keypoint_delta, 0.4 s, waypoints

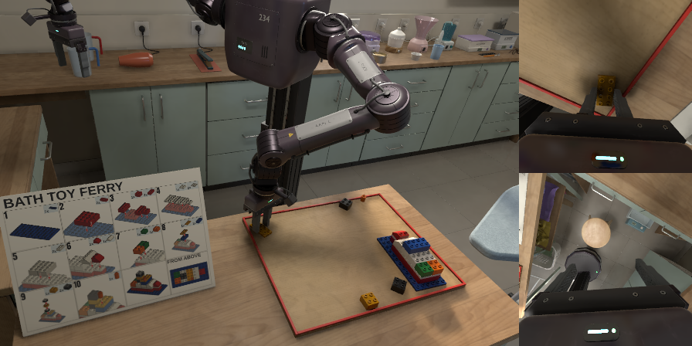R -511 417 1070, 0 100 0, -80 0 61, 110. L 66 751 806, 0 100 0, -71 0 -70, 31. Base. Camera 779, 5 57 82, 100 -8 0

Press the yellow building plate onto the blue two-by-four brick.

R500500500 L500501499510500509493500492 B500500500
